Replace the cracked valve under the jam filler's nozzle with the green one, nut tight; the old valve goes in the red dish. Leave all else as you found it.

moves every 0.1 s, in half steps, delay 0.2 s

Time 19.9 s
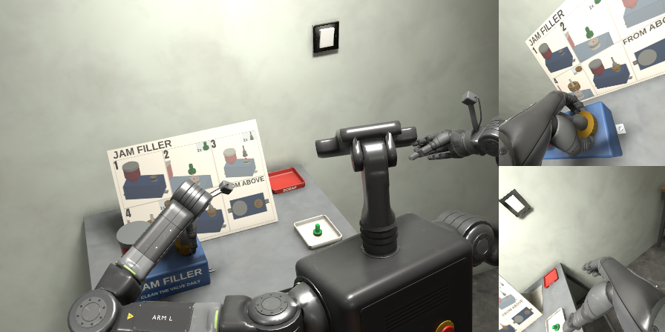C532 R593679546413547518533527591096t515488623i521606624m504606625r487607622l472604602e666716497 L445713506501600501575499434046t516483625i524423626m507423625r490459557l479460552e419686430

L500498496498392500500l500499499e541380571
L500498496498394500500t502486497i499509498m499509498r500499499e550382563
L500498496498394500500i499510498r499498499e556402558
L500498496498398500500t501485497e559418554
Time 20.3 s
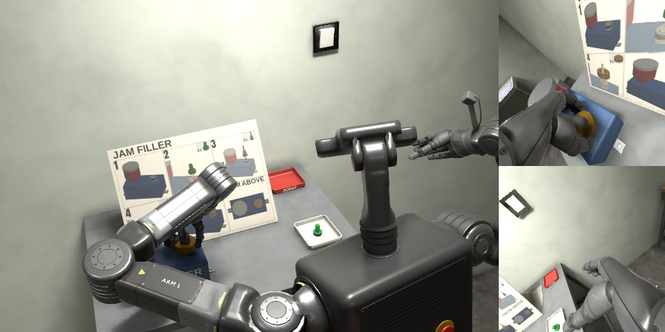C532 R593679546413547518533527591096t515488623i521606624m504606625r487607622l472604602e666716497 L445713506501600501600499503045t516483624i524423626m507423625r490458556l478458551e426664444

L500496496498410500500t500483498i499511499m500510498e552436542
L500496498498426500500t500482497e545452533
L500496498500458500500t500481497e528468517
Lt500483497i498510498
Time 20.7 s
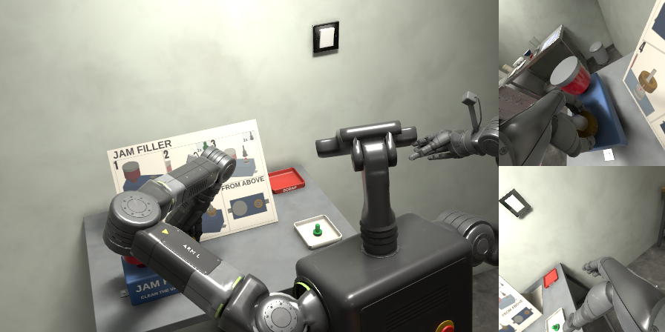C532 R593680546413547518533527590096t515488623i521606624m504606625r487607622l472604602e666716497 L445713506500600500575500566045t517484624i524424626m506424625r490457556l478458551e437650453

Lt501485498m500509498
Lt501486498i498508498m500508498
Lt501487498i499507499m500507498
L500498498500504500500t500493499i500504499m500503499
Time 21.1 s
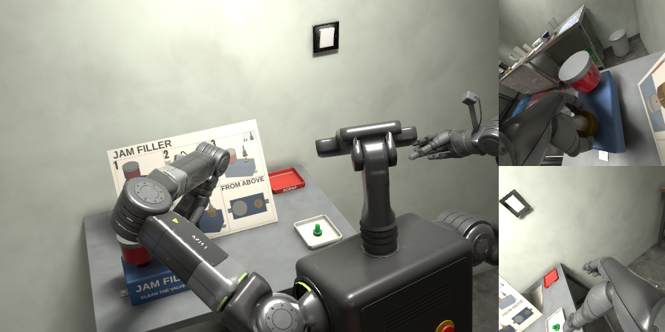C532 R593679546413547518533527591096t515488623i521606624m504606625r487607622l472604602e666716497 L445713506500600500566500575045t516484624i524424626m506424625r490457556l478458551e438648454

L500498498500510500500t499500500i500501500m499500500e502492496
L500498498500526500500t500501500i500499500m500499500e507478489
L500498496500550500500t500501500i500499500m500499500
L500498496500576500500t500502500i500498500m500498500e488482461
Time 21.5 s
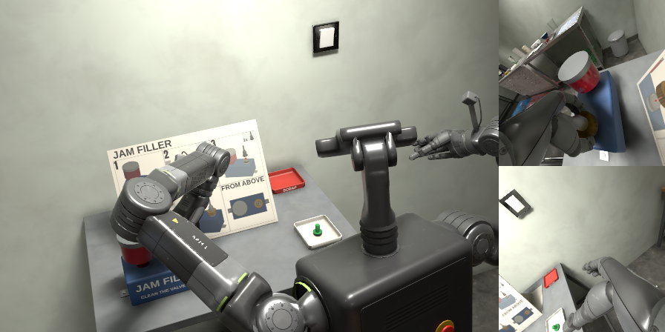C532 R593679546413547518533527591096t515488623i521606624m504606625r487607622l472604602e666716497 L445713506500600500568500573047t516485624i524423625m506423625r490457556l478458551e439647453

L498496498500598500500t500503500i500498500m500497500
L498498498500610500500t499504500i499495500m500495500r500502504l500501503
L498498498502614500500r500501503
L498498498502616500500t499501500i500498500m500498500r500502507l501502506
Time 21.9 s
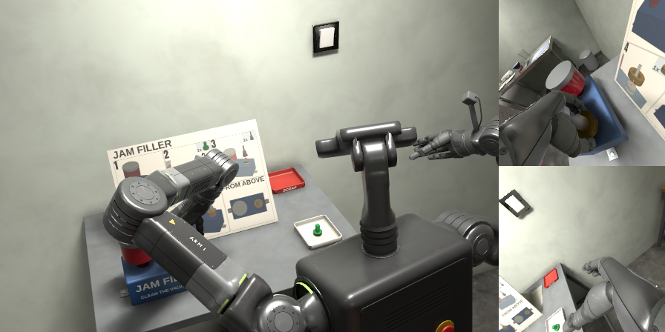C532 R593679546413547518533527591096t515488623i521606624m504606625r487607622l472604602e666716497 L445713506500600500598500522053t516488624i524420625m506420625r490457556l478458551e434644442

L498498496500616500500r500500504l501501503
L500498496500614500500r500500504l500500503e459548395
L498498498502612500500r500500502l500500502
L498498500502606500500r500500502
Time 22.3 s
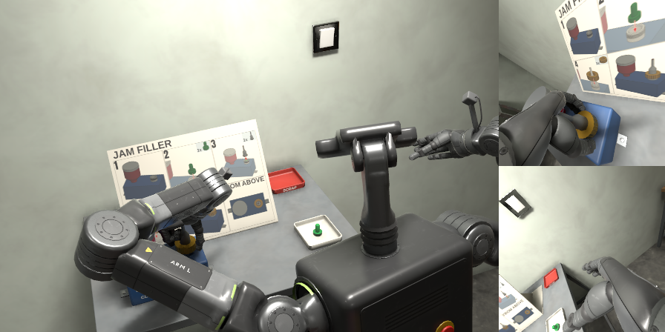C532 R593679546413547518533527591096t515488623i521606624m504606625r487607622l472604602e666716497 L445713506500600499581500442058t515490624i524417625m506417625r490459562l478460556e424652421

L498498500502598498500r500500502e483548434
L498498500500590498500l501500501
L496498500500588498500r500501501
L498500500500586498500
